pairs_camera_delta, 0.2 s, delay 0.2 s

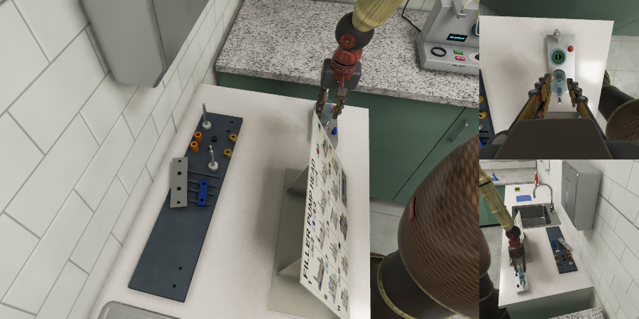R 263 -142 928, 3 51 86, 99 12 -11, 34. Base. Camera 779, -1 -59 -81

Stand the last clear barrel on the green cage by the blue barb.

position x=+1 y=+4 z=+5 grip=-5
